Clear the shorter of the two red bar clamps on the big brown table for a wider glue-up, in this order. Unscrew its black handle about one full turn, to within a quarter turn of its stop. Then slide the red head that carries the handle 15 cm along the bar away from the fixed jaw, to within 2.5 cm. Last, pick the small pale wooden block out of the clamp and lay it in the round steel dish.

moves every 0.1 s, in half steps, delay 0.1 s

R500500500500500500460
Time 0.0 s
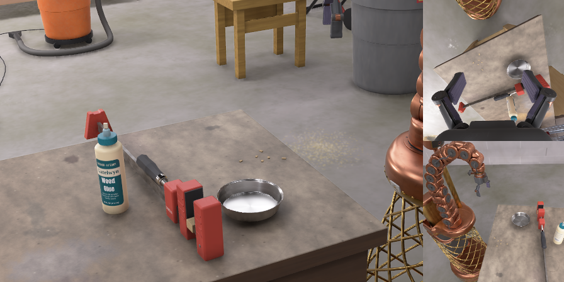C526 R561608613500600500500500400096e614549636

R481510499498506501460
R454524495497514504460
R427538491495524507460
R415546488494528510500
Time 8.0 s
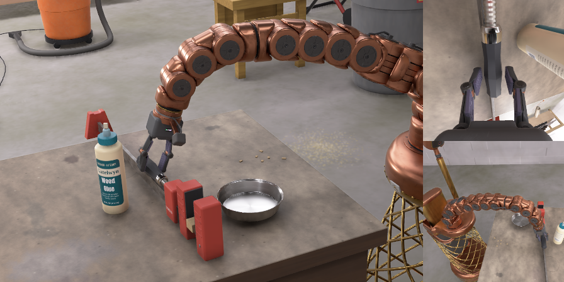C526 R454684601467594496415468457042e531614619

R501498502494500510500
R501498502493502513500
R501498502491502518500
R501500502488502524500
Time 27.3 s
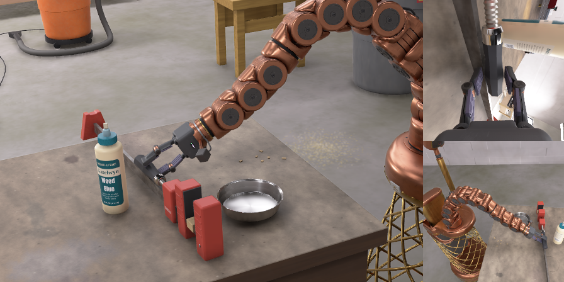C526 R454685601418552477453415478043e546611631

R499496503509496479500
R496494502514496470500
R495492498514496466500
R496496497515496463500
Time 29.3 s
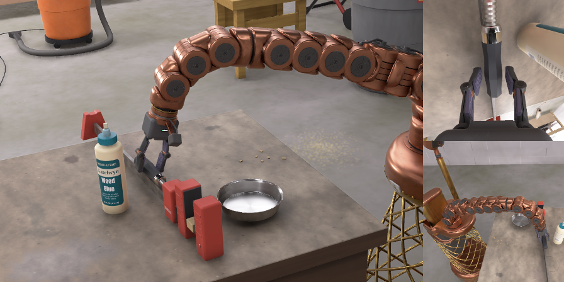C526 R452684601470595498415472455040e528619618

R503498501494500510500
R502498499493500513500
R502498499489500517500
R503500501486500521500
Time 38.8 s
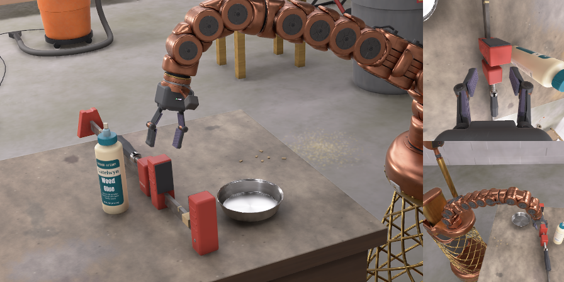C526 R463664592475595480417468455057e536603622

R548504403495498494500
R543514401495498494500
R533530404
R525542410499500498500
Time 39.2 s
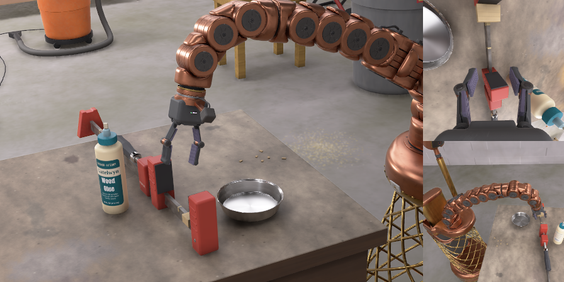C526 R474666569480595475416470454057e540602611

R518542423
R511534440500502500500
R505520466
R501510488
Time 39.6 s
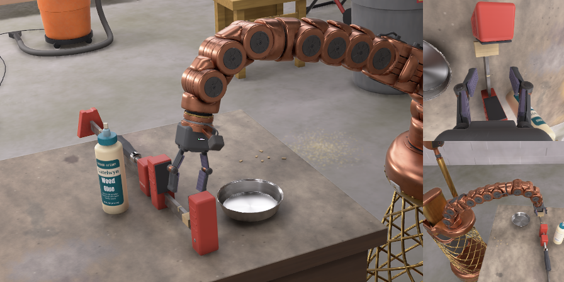C526 R477674554480595476416471455058e541608600

hold
hold
hold
R507500492500500500460
R513500482
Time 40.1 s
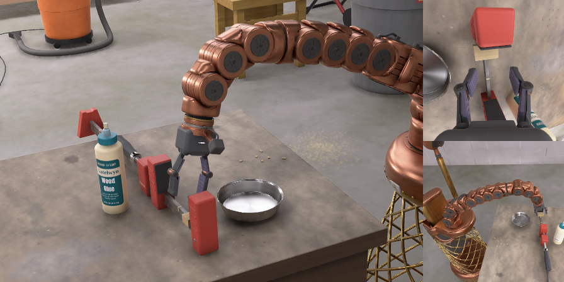C526 R477674554480595476416471455058e541609599

R516500474
R514498475
R514498475
R512498480
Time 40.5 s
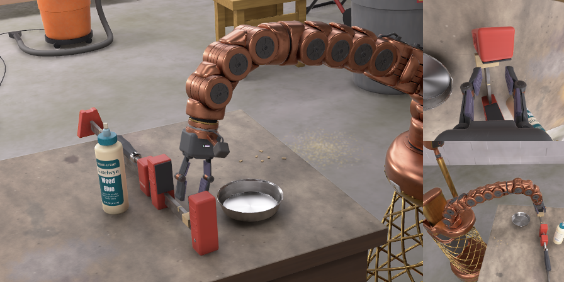C526 R480674550480595476416471455042e543609596

R510500484
R510500484
R510500484
R511500478
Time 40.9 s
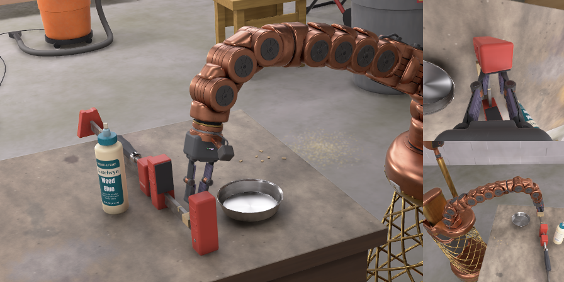C526 R482674546480595476416471455017e544609593

R511500478
R510500481
R511500483
R510500486
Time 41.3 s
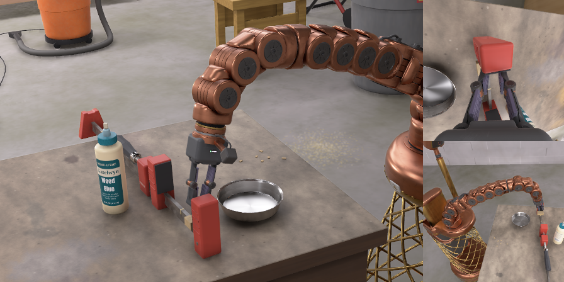C526 R483674543480595476416471455018e545610591

hold
hold
hold
R503504501500500496540
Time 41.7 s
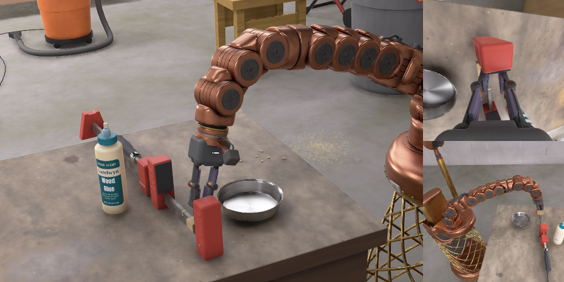C526 R484674541480595476416471455017e546610590

R504510507501500493540
R501518511501500493540
R499520512501500493540
R497522508501500493533
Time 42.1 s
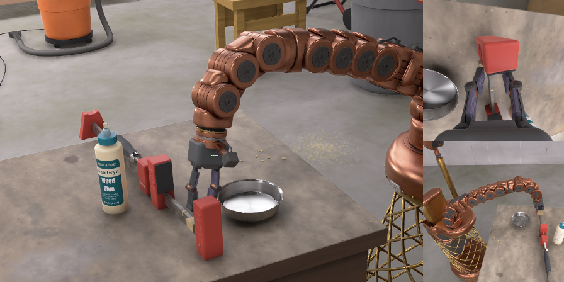C526 R485676542483596477415474455037e544611591

R497524504502500495500
R497526499
R497528495
R497524495
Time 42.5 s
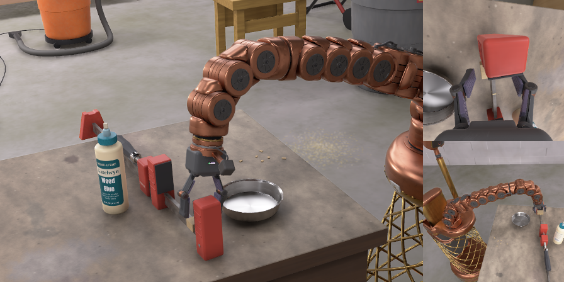C526 R484682543487597478414478455066e541616591

R496520497
R499510498
hold
hold
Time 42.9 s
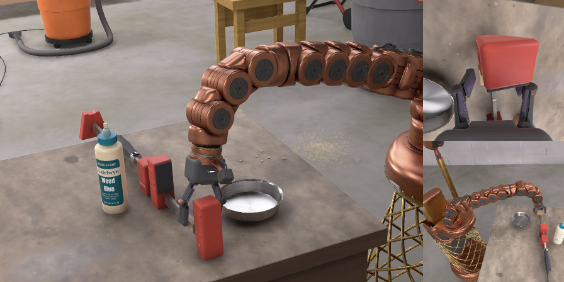C526 R484685542487597478414478455066e540619590

hold
hold
R500500500500500500478
hold
hold
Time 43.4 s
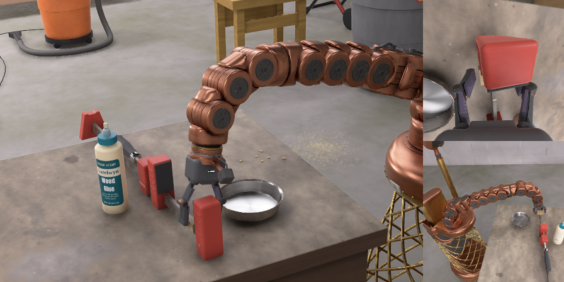C526 R484685542487597478414478455063e541618590

hold
hold
hold
R499488507
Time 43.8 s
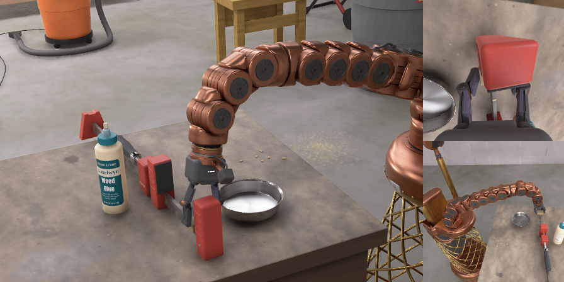C526 R484685542487597478414478455051e541618590

R498470517500500500504
R506456533
R525458552502500499500
R544468563504500495500e537428544
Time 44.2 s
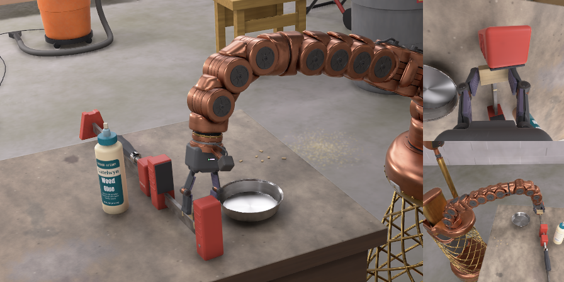C526 R485679547486596478414477455051e542613593

R556482563504500495500e544434540
R561496565504500495500
R568500566506500495500
R568502566506500495500
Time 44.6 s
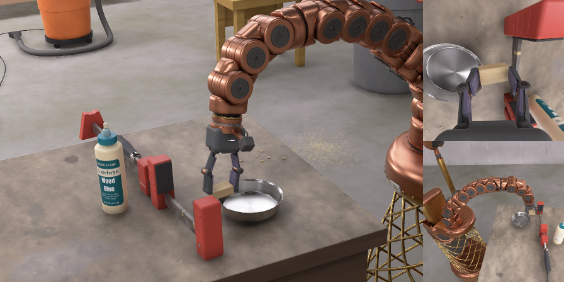C526 R497676560488597480413480454051e552598601

R565510563506500495500
R558520555506500495500
R537536537
R519538519
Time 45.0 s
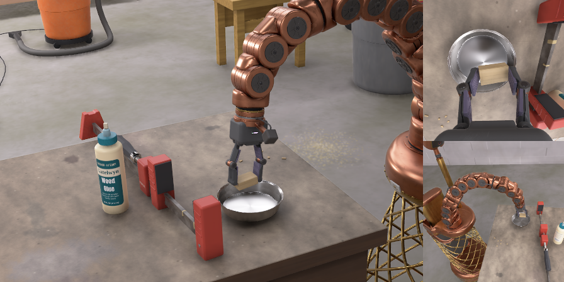C526 R509678572491598483413484454051e563589606

R505524506
hold
R500500500
hold
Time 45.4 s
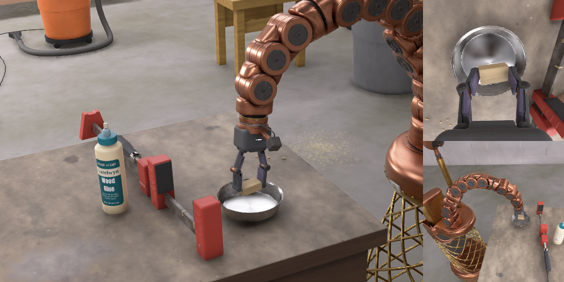C526 R511683574492598484413485454051e563591606

hold
R500518500
R500540500
R500544500
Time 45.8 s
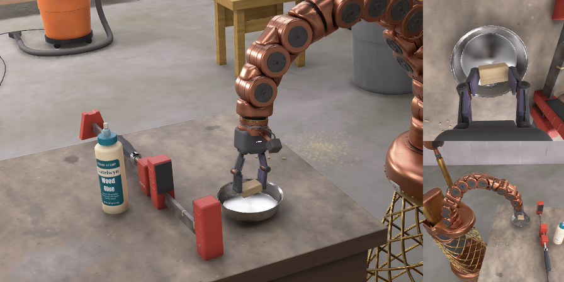C526 R511686574492598484413485454051e563591606

R500532500
R500520500
R499512498
R500506500
